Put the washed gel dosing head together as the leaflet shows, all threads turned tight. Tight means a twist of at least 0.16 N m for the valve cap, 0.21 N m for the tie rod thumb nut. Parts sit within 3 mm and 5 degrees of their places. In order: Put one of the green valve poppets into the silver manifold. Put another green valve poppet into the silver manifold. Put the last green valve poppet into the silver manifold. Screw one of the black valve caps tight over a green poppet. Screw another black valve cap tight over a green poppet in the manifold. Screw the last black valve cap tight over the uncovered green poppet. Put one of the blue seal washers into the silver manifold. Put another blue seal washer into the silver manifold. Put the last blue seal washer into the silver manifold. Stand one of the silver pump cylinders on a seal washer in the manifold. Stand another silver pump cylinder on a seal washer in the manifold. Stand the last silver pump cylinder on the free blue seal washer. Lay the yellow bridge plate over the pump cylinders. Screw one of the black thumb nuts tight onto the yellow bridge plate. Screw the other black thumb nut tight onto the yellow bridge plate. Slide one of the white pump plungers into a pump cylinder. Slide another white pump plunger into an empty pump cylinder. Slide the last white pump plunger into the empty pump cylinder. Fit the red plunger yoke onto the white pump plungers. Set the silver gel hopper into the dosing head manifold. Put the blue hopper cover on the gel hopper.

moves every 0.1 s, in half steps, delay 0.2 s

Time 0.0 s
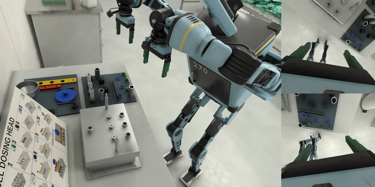C541 R486635521501600501439500580110e517595589 L522624436499600500439500579110e579582386

hold
R499498490
R499494474
R500490452
R501486428
R501482411
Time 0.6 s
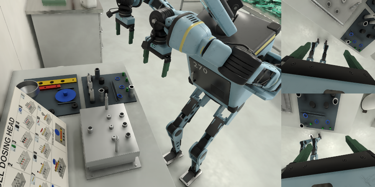C541 R486634516501600501439500580110e517587585 L522624436499600500439500579110e579582386

R500482403
R500482405498500502500
R501482411
R501486428496498499500
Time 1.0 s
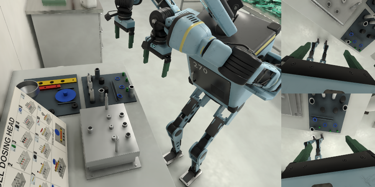C541 R486631496500600501440499580110e513569567 L522624436499600500439500579110e579582386

R500490450
R500494472
hold
hold
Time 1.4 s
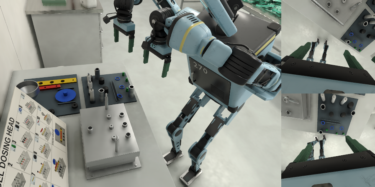C541 R486628485500600500439500579110e511564557 L522624436499600500439500579110e579582386

hold
hold
hold
B502505499
B506512497
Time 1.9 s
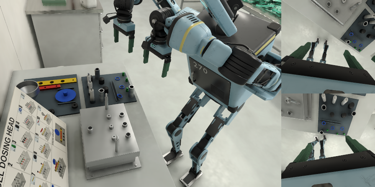C541 R486628485500600500439500579110e511564557 L522624436499600500439500579110e579582386

B510519495
B513525493
B515530492
B516532491
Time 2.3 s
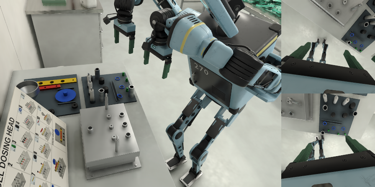C541 R487628480500600500440501580110e514564550 L523624431499600500440500580110e580582378

B517533491
B516531492
B514527493
B511521495
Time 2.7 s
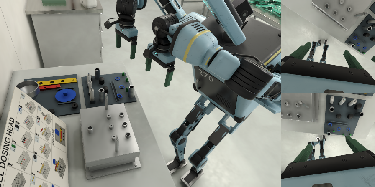C541 R490628468500600500442500582110e518564537 L524624418499600500442500582110e580582364

B507515496
B503507498
hold
hold
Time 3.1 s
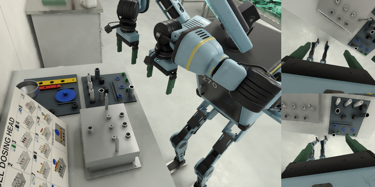C541 R491628460500600500443500582110e521564531 L525624409499600500444499583110e580582357

hold
hold
hold
hold
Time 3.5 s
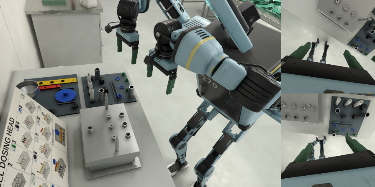C541 R491628461500600500443500582110e520564531 L525624410499600500444500583110e579582357

hold
R500512516500500500488 L514500488
R500524532500500500476 L532500472
R501540553 L552500454
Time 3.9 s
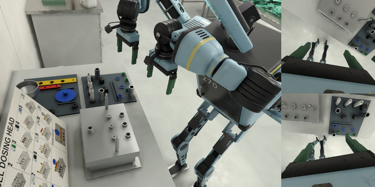C541 R491628461500600500443500582109e520564532 L525624410499600500444500583110e580582356

R501554571500500500486 L568498442
R500560581 L575498435e564500426
R499562585502502500488 L579500434500500498500e572498429
R502560581 L577500435
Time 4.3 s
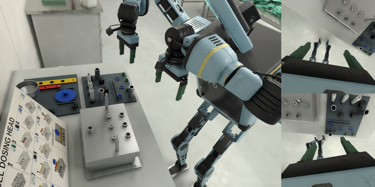C541 R491638473501600499443501582074e521575546 L537624399499600500444499583110e591583341

R502560577502500502488 L573500437
R500554564e519592559 L563500446
R499548552e525544538 L554500453
R500544546e536484521 L548498456
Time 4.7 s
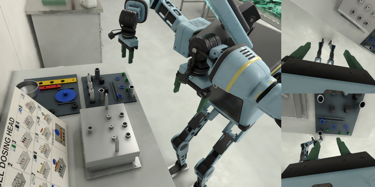C541 R492651490500600499443501582049e525596561 L553624385499600500443499582110e606584328

R502548549502500500488e541456511 L552498454
R501566555e537462509 L561500447500500498500
R499582556500502500487 L563500448
R500590548 L548500458
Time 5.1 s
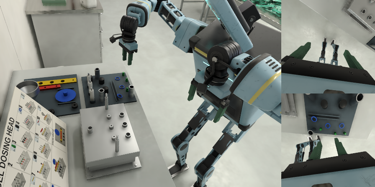C541 R492662500500600500443500582037e533590565 L564624375499600500444499583110e619587321

R499588536502500500500 L530500474
R499576522 L512500487
R499556510 L502500496
R499536504
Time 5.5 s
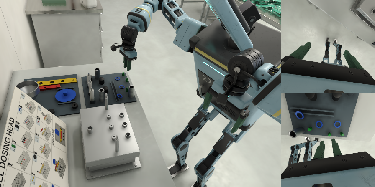C541 R493680509500600500443500582024e532592565 L573624368500600500444500583110e628590317

R500522502
R500512500
hold
R500502500
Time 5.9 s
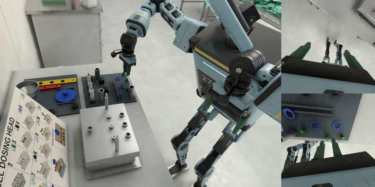C541 R493688510500600500443500582024e531595565 L573624367500600500444500583110e628590317

hold
hold
R502504496
R505512495
R504528497
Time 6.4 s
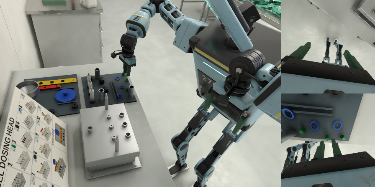C541 R493688510500600500443500582024e530595565 L573624367500600500443500583110e628589317

R502540500
R500536500
R498524502
R498512500
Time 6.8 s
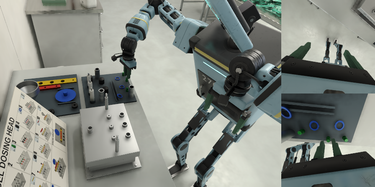C541 R493695509500600500443500582024e528599565 L573624367500600500444500583110e628590317

R500504500
hold
R500498500500500500484
hold
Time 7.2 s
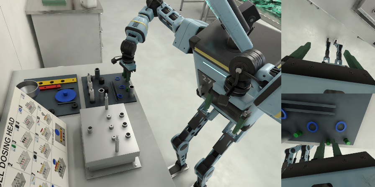C541 R493697509500600500443500582024e527600565 L573624367500600500444500583110e628589317

hold
R500500500
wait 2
R501480496
R502458488
